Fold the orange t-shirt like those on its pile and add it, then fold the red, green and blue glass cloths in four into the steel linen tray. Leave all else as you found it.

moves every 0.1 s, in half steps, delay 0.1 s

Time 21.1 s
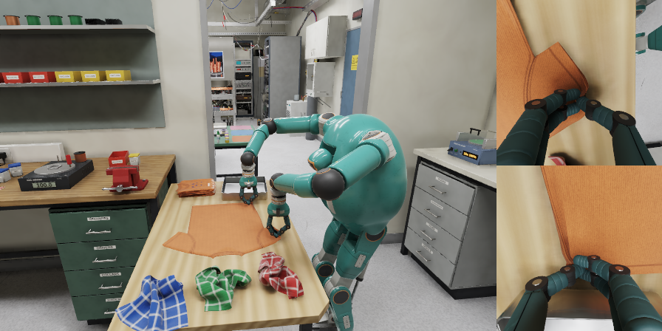C519 R498665581500600500400500490000t500500640i512500641m488504644e527578643 L528664505500600500599500486000t500504641i512494644m488495644e557583441

R512488501t500518488m500482490 L512488501
R520494502m500481489 L520492502e503490494
R526498503t500519488i500486493 L526498503e503492494
R530502503 L528500503
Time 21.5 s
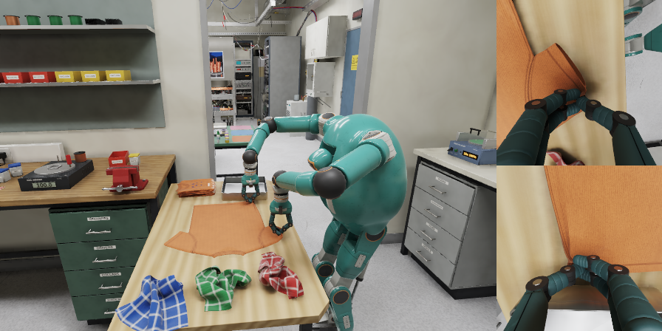C519 R500663581500600500400500490000t500500640i512499642m488504644e528576645 L530662505500600500599500486000t500504641i512494644m488495644e558581440

R528500503i500486492 L530500503
R528500505t500519487m500480489 L530500501
R530502503i500485491e503492508 L530500501
R530502503 L530500503
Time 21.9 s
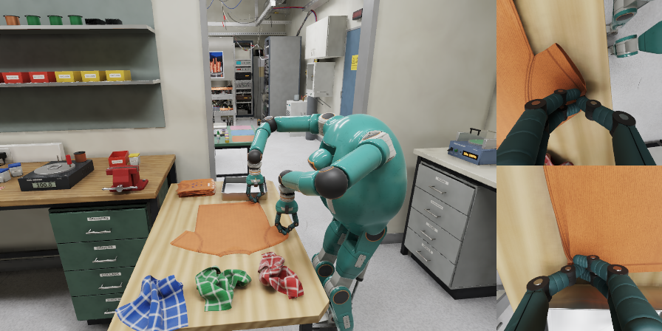C519 R506663582500600500400500490000t500500641i512499643m488504645e529576648 L537662506499600500599500486000t500504641i512494644m488495644e559581439

R528500503 L530500503
R530500505t500520487 L528498503
R530500503 L530498503
R530500503 L530500503
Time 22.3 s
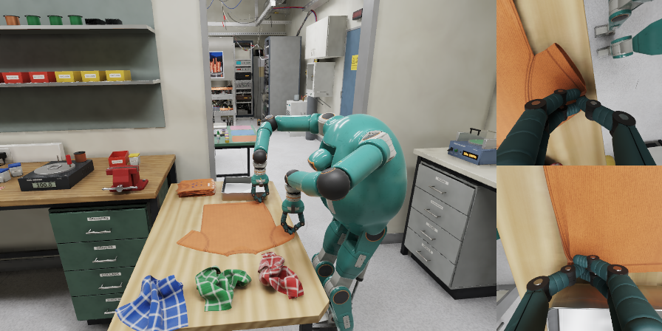C519 R513663583500600500400500490000t500500641i512499643m488504645e529575650 L543662506499600500599500486000t500504641i512494644m488495644e560581438

R530502503m500479488 L530500503
R528502503 L528500503
R528500503 L530500503500500498500
R530500503 L530500501
